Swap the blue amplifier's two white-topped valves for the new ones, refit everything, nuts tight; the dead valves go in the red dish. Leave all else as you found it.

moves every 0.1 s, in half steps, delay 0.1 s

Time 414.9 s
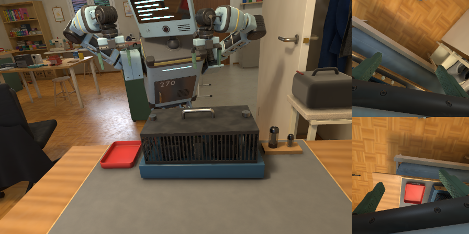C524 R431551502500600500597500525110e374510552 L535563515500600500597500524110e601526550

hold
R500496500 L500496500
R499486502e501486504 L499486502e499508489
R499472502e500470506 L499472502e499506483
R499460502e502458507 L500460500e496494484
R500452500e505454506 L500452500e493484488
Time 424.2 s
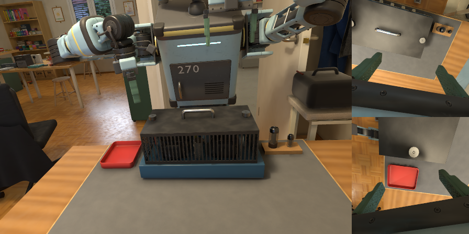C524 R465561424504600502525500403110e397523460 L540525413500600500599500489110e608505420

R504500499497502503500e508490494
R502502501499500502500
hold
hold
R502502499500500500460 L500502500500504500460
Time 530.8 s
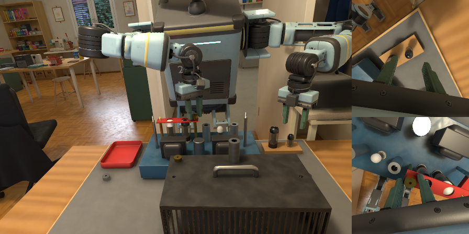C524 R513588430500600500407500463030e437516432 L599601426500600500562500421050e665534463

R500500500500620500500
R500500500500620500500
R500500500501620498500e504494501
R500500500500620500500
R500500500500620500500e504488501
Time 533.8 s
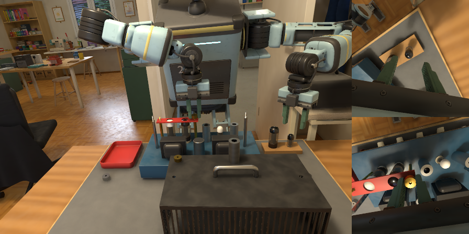C524 R513588430500600500600500503021e441506434 L599602425500600500562500421050e665534463

R500500500500378500500e495518496
R500500500500378500500
R500500500500378500500e496510499
R500500500500378500500
R500500500500378500500e496508499
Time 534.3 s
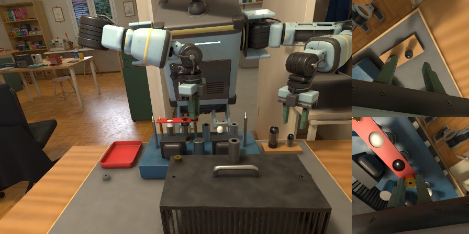C524 R513587430500600500541500591021e439510433 L599601426500600500562500421050e665534463

R500500500500378500500
R500500500500380500500
R500500500500380500500e494514498
R500500500500382500500
R500500500500384500500e498504499
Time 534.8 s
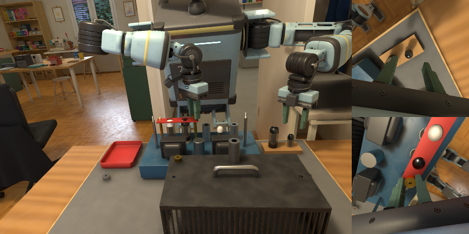C524 R513587430500600500436500577021e438513433 L599601425500600500562500421050e665534463

R500500500500384500500
R500500500498384499500
R500500500498386499500e498508499
R500500500500384500500
R500498500500384500500e500502500
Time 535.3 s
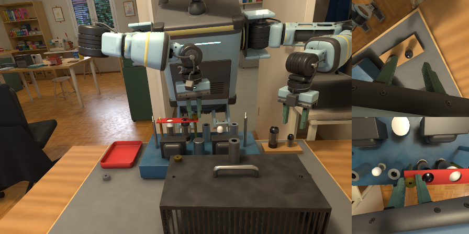C524 R513587430500600500402500481021e437516432 L599601425500600500562500421050e665534463

R500496500500384500500
R500496500500384500500
R500498500500412500500
R500500500500456500500
hold
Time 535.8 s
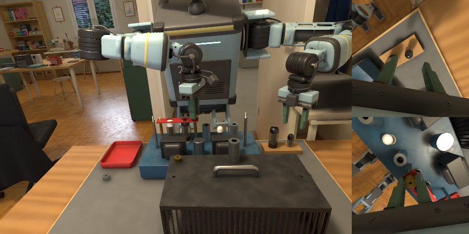C524 R513587430500600500456500410021e437518432 L599601425500600500562500421050e665534463

hold
R500478494e497482503
R500460487500506500500e496474505
R500462471498538499500e498472506
R500478456500574500500e503480503
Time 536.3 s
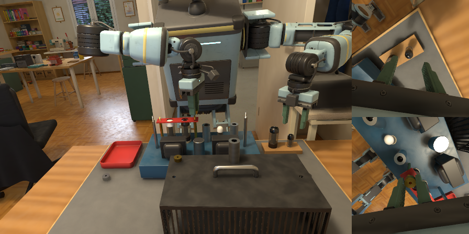C524 R513582428500600500453500412021e437515433 L599601426500600500562500421050e665534463

R500492435500600500500e511490499
R500502423500610500500e514500496
R499506425500614500500e516502494
R499508431500616500500e518500495
R501510434498616499500e523498494
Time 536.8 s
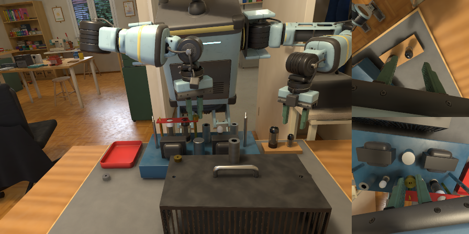C524 R512581410500600501401500487021e439513432 L599602425500600500562500421050e665534463

R499512433498614499500e525502493
R497516430500614500500e528508491
R500512429500614500500e531504493
R500514435500614500500e534508491
R499516439498614499500e531508493
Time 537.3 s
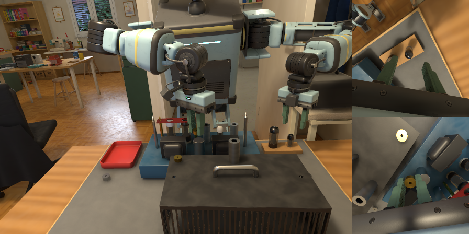C524 R512584392500600500441500581021e446514430 L599601425500600500562500421050e665534463

R499524448500602500500
R501530454500584500500
R499544466499550502500
R501550475
R500542487498502499500
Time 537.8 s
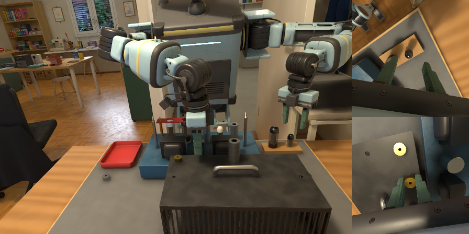C524 R512591380500600501508499600021e454519428 L599601425500600500562500421050e665534463

R499528496
R498512499
hold
hold
hold
R500500500
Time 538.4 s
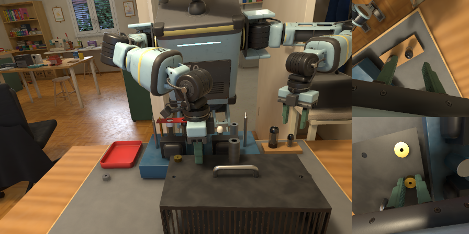C524 R512597378500600500509500600021e455524428 L599601426500600500562500421050e665534463

hold
hold
hold
R500500500500500500529
hold
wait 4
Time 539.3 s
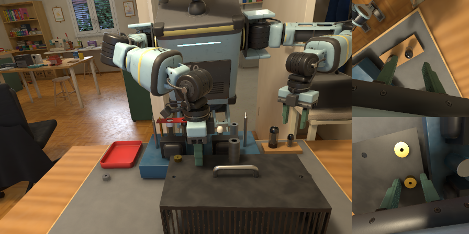C524 R512597378500600500509500600047e455524428 L599601425500600500562500421050e665534463

hold
hold
R500494500
R499480502
R496462513
R489448538
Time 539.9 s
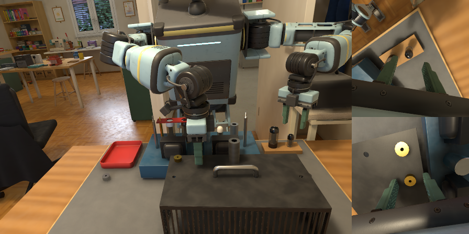C524 R512594379500600500509500600050e455523428 L599601425500600500562500421050e665534463

R482446561
R476458583500502500500e438452519
R472474594e437454523
R471482600502502499500e440462526
R471484600
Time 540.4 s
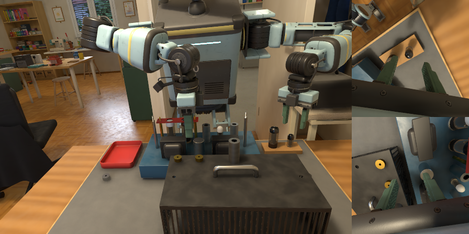C524 R506583398500600499510501600050e441511432 L599601426500600500562500421050e665534463

R471486600502502501500
R471490600502502501500
R472494596502502501500
R476498583e469482522
R482500561
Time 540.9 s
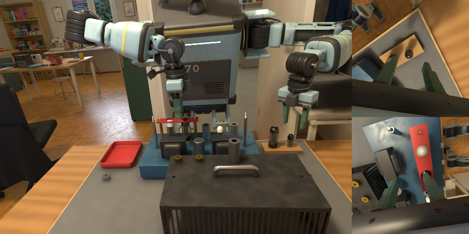C524 R499581424500600499511501599050e427505439 L599601426500600500562500421050e665534463

R489500538
R495500517
hold
hold
R500522500500500500496
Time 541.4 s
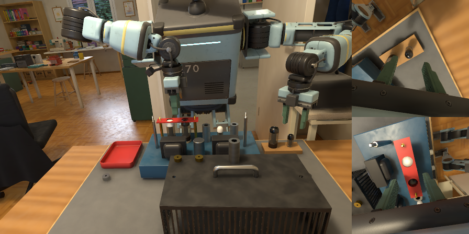C524 R497581431500600500511500599050e424503442 L599601425500600500562500421050e665534463

R498542499
R498548499502498501500
R498540499
R499524502500498500500
hold
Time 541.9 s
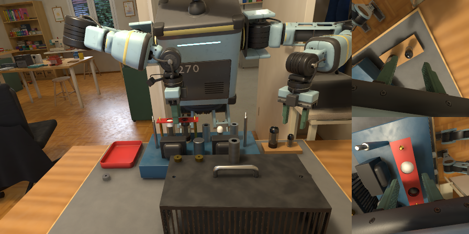C524 R497590431500600501510499599046e425509440 L599601425500600500562500421050e665534463

R500500500
hold
R500500500500500500460
R500500500500500500460
R500500500500500500462
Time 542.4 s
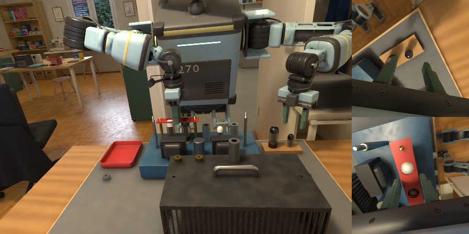C524 R497590431500600500510500600038e425509440 L599601425500600500562500421050e665534463

hold
R500498500
R500488500
R500474500e496482507
R499458498e497472512
R494446492e487470517
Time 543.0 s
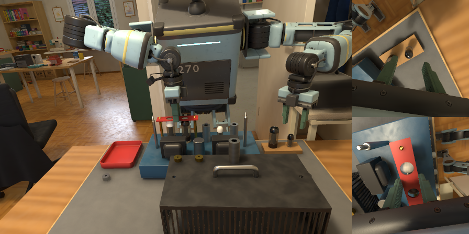C524 R497588431500600500510500599033e424508440 L599601425500600500562500421050e665534463

R480440469e477474522
R462442443e467482526
R449464425e467498521
R442488414e471512514
R437502409e477522508
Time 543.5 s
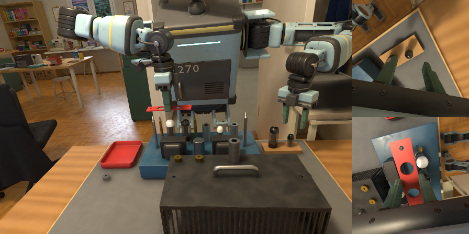C524 R489574421500600501510499600033e418502446 L599601426500600500562500421050e665534463

R439510409e485524502
R440524414e495524494
R443540417e496530493
R449562425e502540486
R456578435e507548483
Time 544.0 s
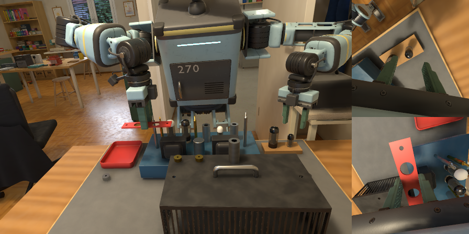C524 R473579397500600501510499600033e415509446 L599601425500600500562500421050e665534463

R461586443e512550481
R467590449e516550480
R473598457e518556480
R480604469e517560484
R487604480e518558487
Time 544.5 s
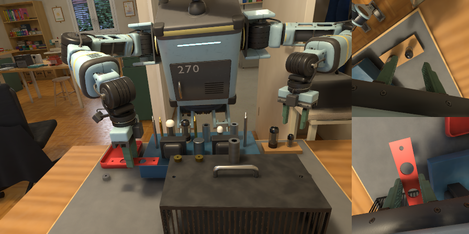C524 R463601383500600501510499599033e418523441 L599602426500600500562500421050e665534463

R495600490e520554489
R499582498
R500558500
R502538501
R500522500
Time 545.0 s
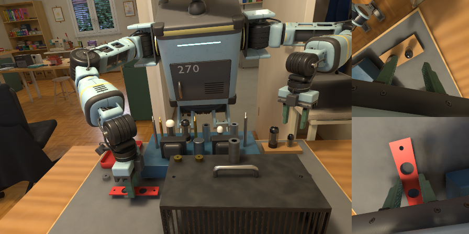C524 R461625380500600501510499599033e423536438 L599601425500600500562500421050e665534463

R500510500
hold
hold
R500500500
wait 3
R500500500500500500517
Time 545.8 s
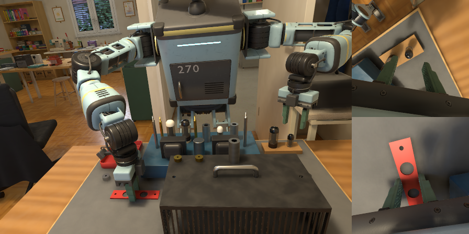C524 R461627379500600500510500599033e423538438 L599601425500600500562500421050e665534463

hold
hold
hold
hold
R502486501
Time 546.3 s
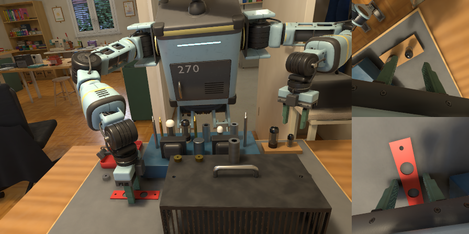C524 R461627379500600500510500599050e423538438 L599601425500600500562500421050e665534463

R503468503
R512440508500504500500
R523420515500508500500
R537408521500516500500e493440504
R547408531500522500500e497438503
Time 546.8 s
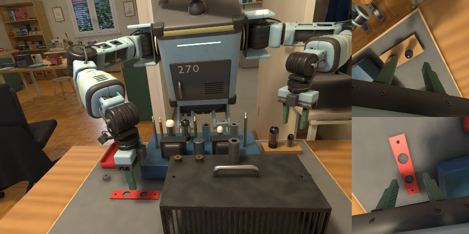C524 R464613382500600500514500599050e421532439 L599601425500600500562500421050e665534463

R554412535500524500500e501442504
R560418538500524500500
R567428542500526500500
R577442552502526499500
R584456554502526499500e534462489
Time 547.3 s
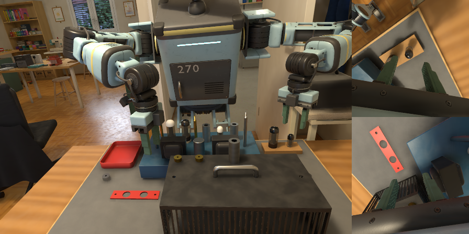C524 R480591392500600499537501593050e422517439 L599601426500600500562500421050e665534463

R588470557502524501500
R591474558500524500500
R589476557501524498500
R589478559501526498500e558474486
R589480559500526500500e568470487
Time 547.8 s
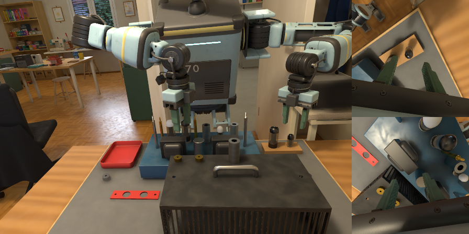C524 R504583407500600500557500582050e433509435 L599601425500600500562500421050e665534463

R591486560500524500500
R593496559501524498500
R586518556502524499500
R577532550501522498500e576506489
R558536538501516498500
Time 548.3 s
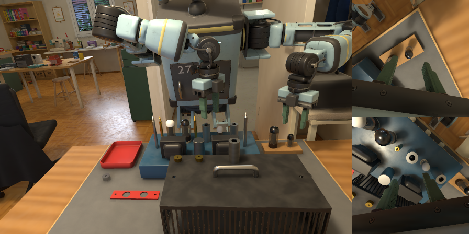C524 R528583423500600500574500568050e453505432 L599601425500600500562500421050e665534463

R538528526500512500500
R519518514
hold
R500500500501500498500
hold
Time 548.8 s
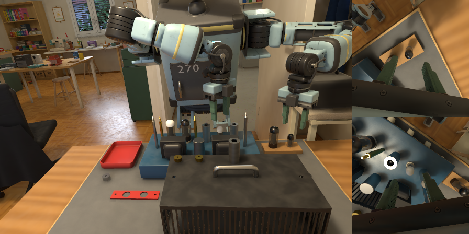C524 R535588427500600500578500562050e463507430 L599601426500600500562500421050e665534463

R500502500500500500487 L500500500500500500487
R500514500 L500514500
R498532499 L499532502
R498552499 L497554503
R498566499e512534493 L496568505
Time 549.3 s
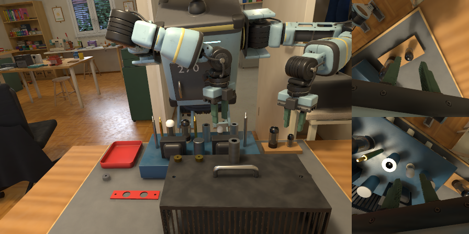C524 R535593427500600500579500562037e463509430 L599606426500600500562500422037e665535463

R498562501e514532494 L499562504
R500546500e507520496 L500546500
R500524500e507512498 L500524500
L500508500
hold
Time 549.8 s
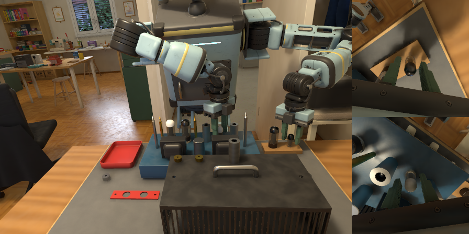C524 R535605427500600500579500562037e466516428 L598618426499600500562501422037e663540461

hold
R500502500500500500463 L500500500500500500463
hold
hold
hold
R500498500 L500498500
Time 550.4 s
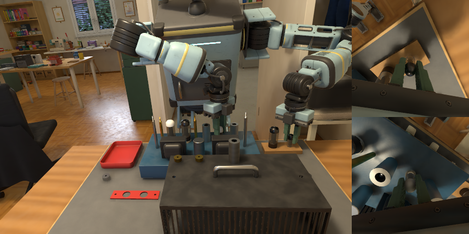C524 R535605427500600500579500562020e466516428 L598618426500600500562501422020e663540461

R500490500 L500484500
R500480500 L500466500
R500462500 L498442499
R500448500 L498420501
R498428499 L492404500
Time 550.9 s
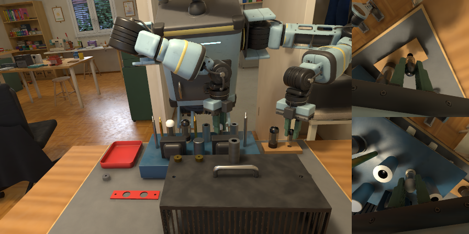C524 R535601427500600500579500562020e465514429 L598611426500600500562500421020e664538462

R498408499e482448513 L479400500e497470489
R485398502502506501500e470440518 L456408500e482470461
R468402503502512501500e456444521 L434424499
R437426502505518504500e434460520 L415438500
R407456504509520505500e416472523 L404446501
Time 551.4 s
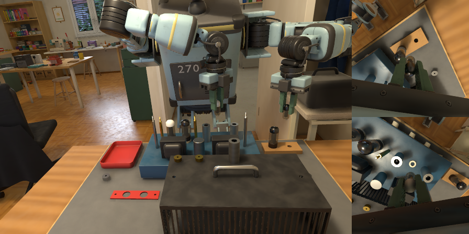C524 R531577428500600500581500558020e457500433 L590587426500600500562500421020e661531455

R390474505511522505500 L400450500
R386478506510520507500 L402452500
R388482507510520507500 L402456500e412468422
R390486507511520505500 L401464502
R387490509515518506500 L399486502
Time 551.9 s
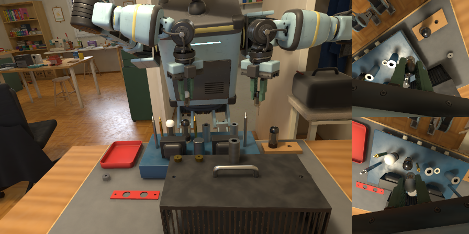C524 R504569429496600509591500542020e432496441 L564574427501600500562500421020e641524432

R385494508521518508500e418514545 L400516500
R387496509522518509500e426514547 L411546499
R387498509522518509500e430518548 L427570499
R389508509522520509500e437528544 L448584501
R393524510527520508500e447530539 L465588500
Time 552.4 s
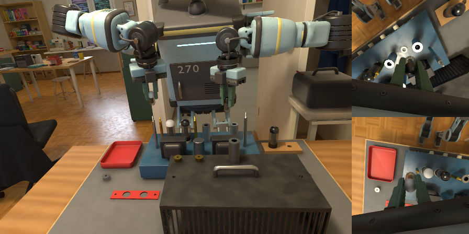C524 R473567432494596527597499526020e410500454 L540580428500600501562500421020e616526419

R405548512533520508500 L482574499
R418566511538520507500 L494552498498500499500e494522498
R428580512540518505500 L500528500
R434584512538518505500
R436586511541520504500
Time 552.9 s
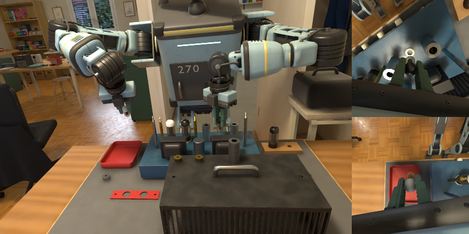C524 R449580435497583556600499507020e401512458 L535596428500600500562500422020e611535417

R439586509539520501500 L502500501
R448584508534516499500e513562479
R456580508527512500500e520556475
R474566505515506500500
R487550502504502501500 L500500500
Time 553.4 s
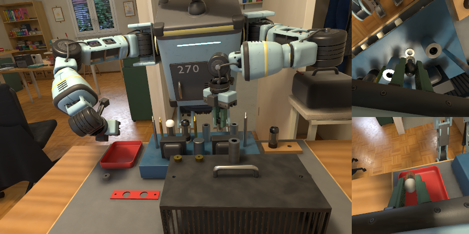C524 R434603438508559580600500490020e403529453 L535596428500600500562500422020e611535417

R496528501
R500510500
R501502498
hold
R500502500
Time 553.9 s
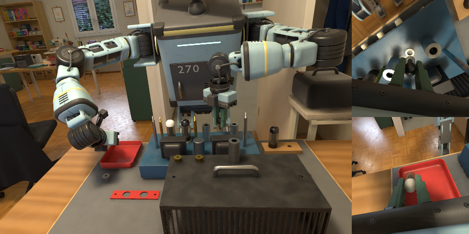C524 R433610438508558581599500490020e404533452 L535596428500600500562500422020e611535417

R502514501 L501512502
R504532499 L503526505
R505542497500498500500 L503532505
R502542499 L503528503
R498534499500498500500 L501524502
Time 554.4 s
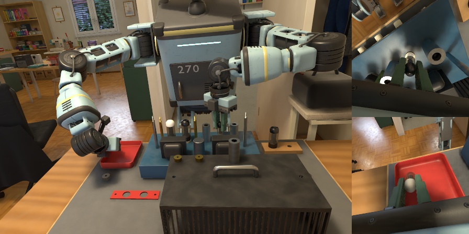C524 R433617438508557581600500490020e406537450 L535602429500600500562500422020e611538417

R498524499500498500500 L501522502
R500512500 L499520502
L502524501
L500528500
hold
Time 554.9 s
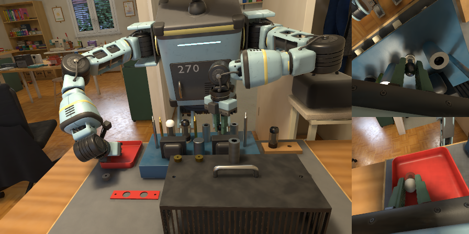C524 R433621438507557582600500491020e408541449 L536604429500600499562500422020e611540418

hold
L502534501
L502538501
L502540501
hold
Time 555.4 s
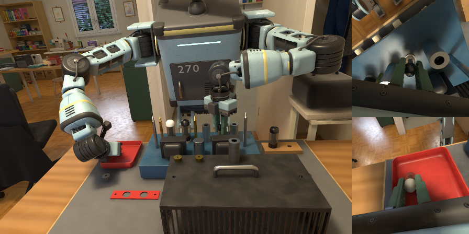C524 R433621438507557582600500491020e408541449 L535604429500600499562500421020e611540418

hold
L503542503
L503546503
hold
hold
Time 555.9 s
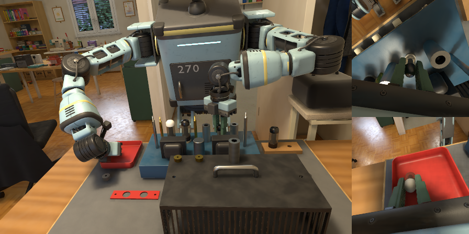C524 R433621438507557582600500491020e408541449 L535604428499600499562499421020e611540418

L499502496500500500500
hold
R500504500
hold
hold
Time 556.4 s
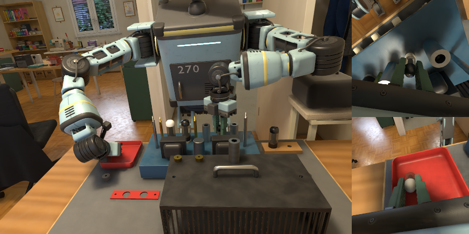C524 R433621438507557582600500491020e408541449 L535605428499600499562499421020e611541417

hold
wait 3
L500500500500500500524
hold
hold
hold
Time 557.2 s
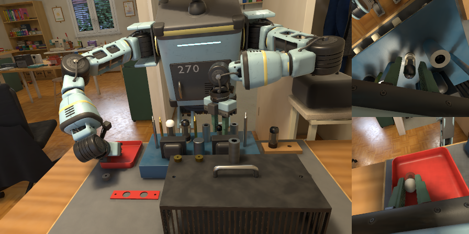C524 R433621438507557582600500491020e408541449 L535604428499600499562499421042e611540418

L500502500
L503506503502500499500
L504504507
L502476507
L501448502502500501500
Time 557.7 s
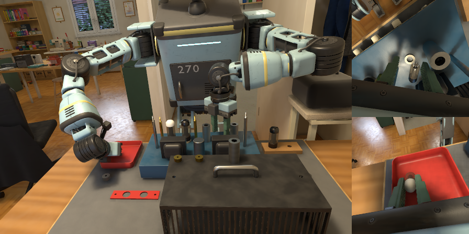C524 R433621438507557582600500491020e408541449 L535605429500600500562500421044e611541418

L500444500
L500460500
L498480499
hold
hold
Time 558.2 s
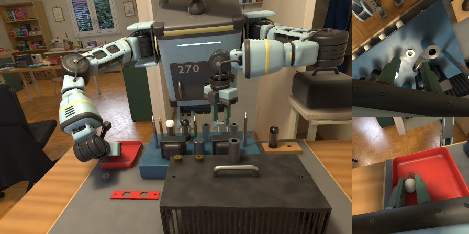C524 R433621438507557582600500491020e408541449 L536594429500600500562500421044e612535417

hold
hold
hold
L500500500500500500460
L500500500500500500460
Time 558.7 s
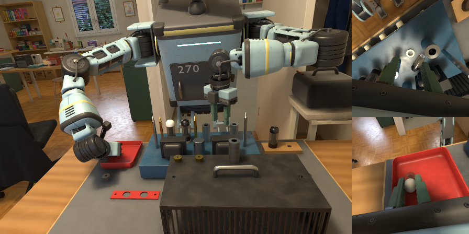C524 R433621438507557582600500491020e408541449 L536594429500600500562500421044e612535417

L500500500500500500460
hold
hold
hold
L500502500
